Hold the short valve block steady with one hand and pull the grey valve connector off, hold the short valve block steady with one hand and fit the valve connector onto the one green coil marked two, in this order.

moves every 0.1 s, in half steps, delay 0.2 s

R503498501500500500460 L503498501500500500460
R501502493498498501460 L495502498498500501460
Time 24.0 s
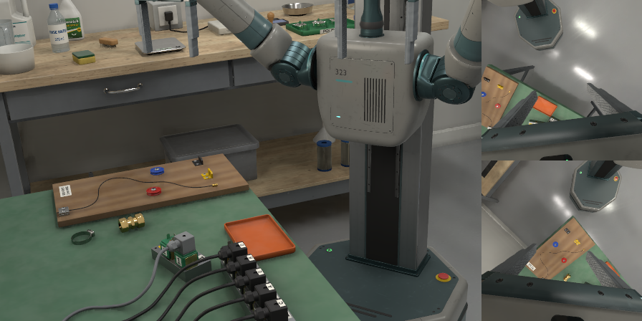C522 R450587640500600500585500448128e454543721 L559580571500600500585500447128e636534601

R499508480496494500460e481522485 L484508490497502504460e489518477
R499522456488488499489e471532477 L461522479494504505460e479526466
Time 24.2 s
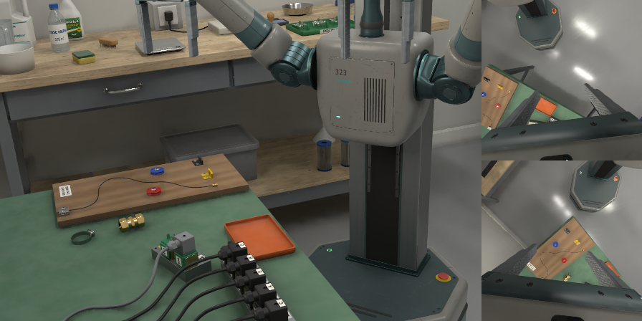C522 R450587640500600500585500448110e454543721 L559580571500600500585500447098e636534601

R496536428481480498500 L438534464489506510473e464528462
R496550402475472499500 L414546451486508513500e451526468
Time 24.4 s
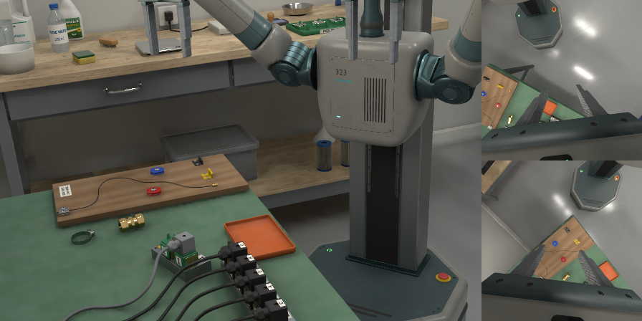C522 R449588637500600498587499450084e452546719 L557582569499600499585500447048e635536599

R495556386470468499500 L399552445483510515500e443526470
R495560377467466501500 L393556441481512516500e437528471
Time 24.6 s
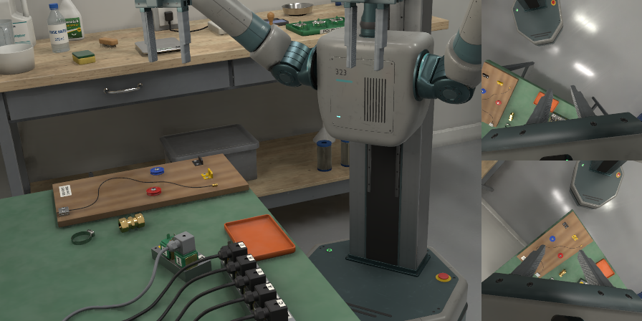C522 R449591631501600493589496454084e450547718 L552584567497600496584501445046e633537597

R496560375464464500500 L388558439482512518500e435532472
R495562373464464500500 L387558438480512519500e435534472
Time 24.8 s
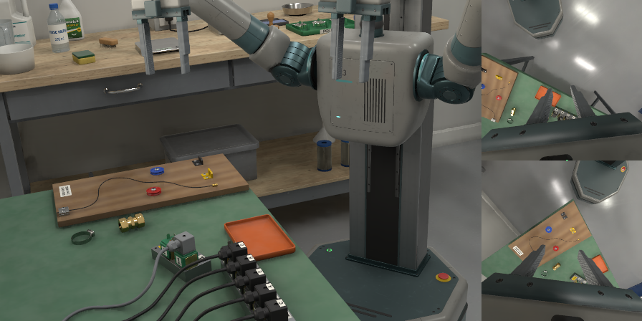C522 R448596622502599486593493464084e448550715 L543589562493599492582501443046e629539595

R495560373464464500500 L387558438480512519500e433538473
R495560373464464500500 L387556438480512519500e433540473
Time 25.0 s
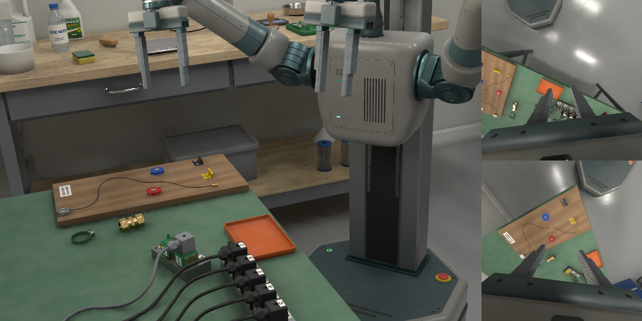C522 R448602609505597475597489477084e445556709 L532595555487598486580502439046e621542592

R497560372464464500500 L387556438480510519500e431544474
R497560372464464500500 L387556438480510519500e430546474
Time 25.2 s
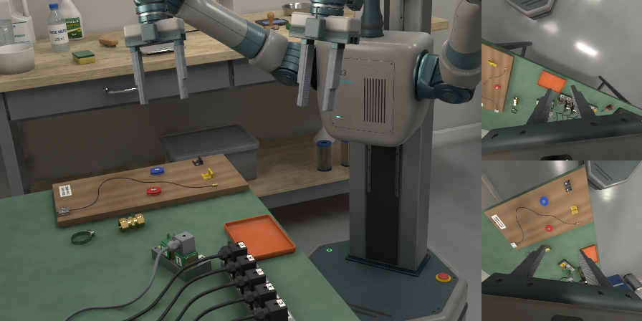C522 R447607598508594466598487488084e442561705 L522600550481597482577503437046e615545590

R498560374464464500500 L387556438480512519500e428550475
R498560374464464500500 L387556438480512519500e427554478
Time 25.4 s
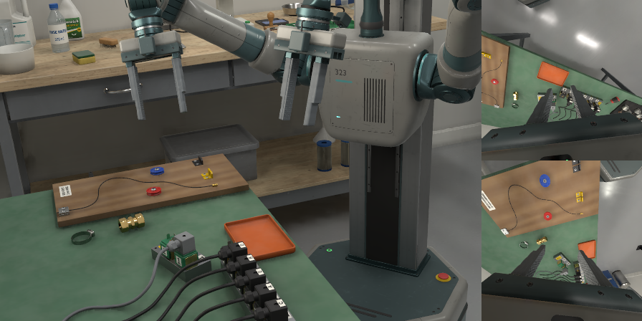C522 R447611590512591460599486497084e441564702 L515604546478595478576503435046e612547589

R500560373464466500500 L389556437480512519500
R499560376466466499500 L389556438480512519500
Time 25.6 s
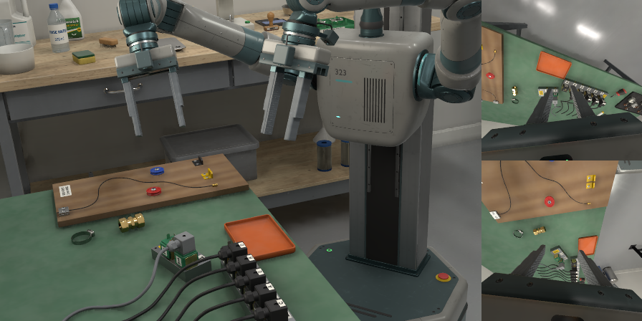C522 R447616580516587454599486509084e439569697 L506608541472593474574503432046e606551587

R500560377466466499500 L389556438480512519500
R501560379464464500500 L389556438480510519500
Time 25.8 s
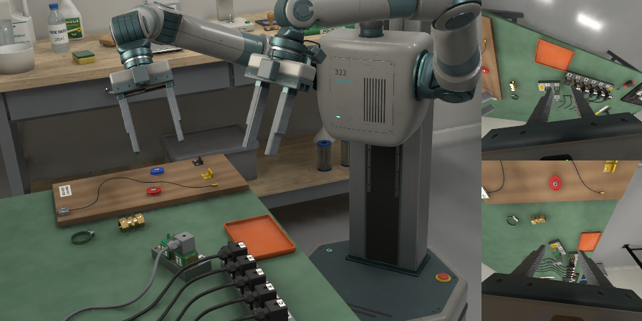C522 R447622569522582448597487520084e438576691 L496613535467590471571503430046e600555585

R504560382464464500500e523604402 L389560438478510520500
R507562387464466500500 L396562442478510520500
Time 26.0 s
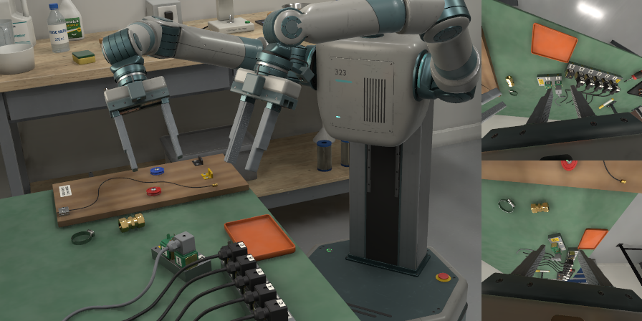C522 R446626559528577443594489531084e438584684 L487618530462587467569503427046e594560583

R511562396466468499500 L404564445480512519500
R515558417470472499500 L424556455483510515500
